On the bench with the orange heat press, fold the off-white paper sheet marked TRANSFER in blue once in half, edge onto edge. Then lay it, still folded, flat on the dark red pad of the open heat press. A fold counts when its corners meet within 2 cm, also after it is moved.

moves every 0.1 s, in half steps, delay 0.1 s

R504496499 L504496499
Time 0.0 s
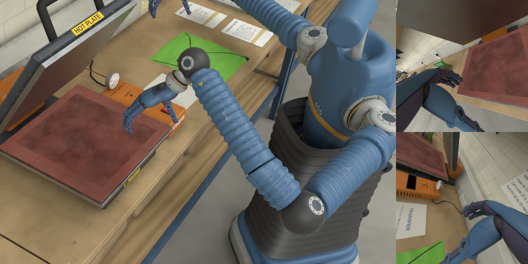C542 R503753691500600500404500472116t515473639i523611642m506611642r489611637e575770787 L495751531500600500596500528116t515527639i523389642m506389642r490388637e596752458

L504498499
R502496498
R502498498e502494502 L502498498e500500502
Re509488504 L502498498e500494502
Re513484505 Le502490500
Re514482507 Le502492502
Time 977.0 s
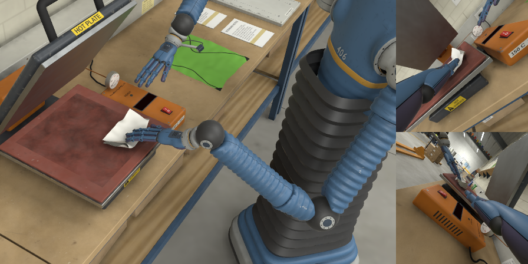C542 R497799640484595473452469418031t562620584i527660611m504672618r482663612e565711776 L504802547476597508589525462032t562380584i527339611m504328618r482338613e638823516

L502500500
L502494498
L502494498
Lm501501501
hold
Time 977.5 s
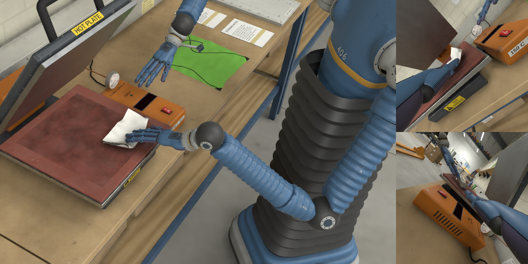C542 R497799640484595473452469418031t562620584i527660611m504672618r482663612e565711776 L504803547476597508589525462032t562380584i527339611m504327617r482338613e638823516

hold
L504494499m500501501
L504490499
L502488500500498500500
L502486498
L504486497500500500500
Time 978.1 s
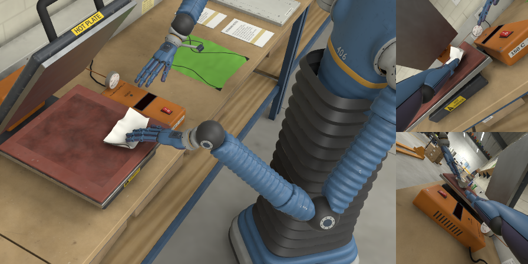C542 R497799640484595473452469418031t562620584i527660611m504672618r482663612e565711776 L504801547476597508589525462032t562380584i527339611m504328618r482338613e638823516

L504488497
L504490499
L504488499
L504486499
L502488500
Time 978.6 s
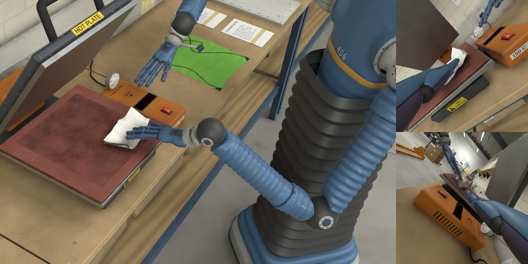C542 R497799640484595473452469418031t562620584i527660611m504672618r482663612e565711776 L504799547476597508589525462032t562380584i527339611m504328618r482338613e636822516

L502488498
L504486497
L507480494500502500500e491498504
L511474492500504500500e489500508
L514470487500506500500e489498506
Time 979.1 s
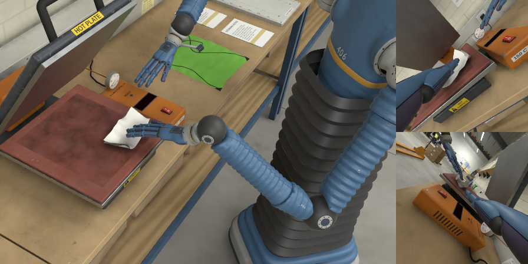C542 R497799640484595473452469418031t562620584i527660611m504672618r482663612e565711776 L505796546476597508589525461031t562380584i527339611m504328618r482338613e635821516

L515466485500506500500e488498511
L517466484500506500500e487496507
L513468483500508500500
L494476481500520500500
L475484477500532500500
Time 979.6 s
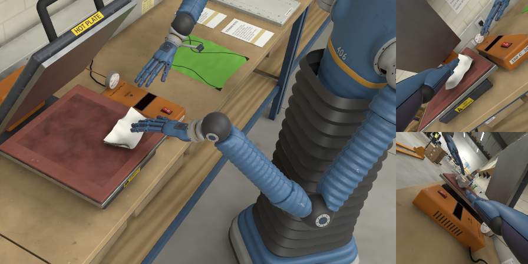C542 R497799640484595473452469418031t562620584i527660611m504672618r482663612e565711776 L508788543477597509586525456031t562380584i527339611m504328618r482338613e633820517

L462488475502538500500
L461490478502538500500
L461490480500538500500
L461490480500538500500
L461488478502538500500e448444466
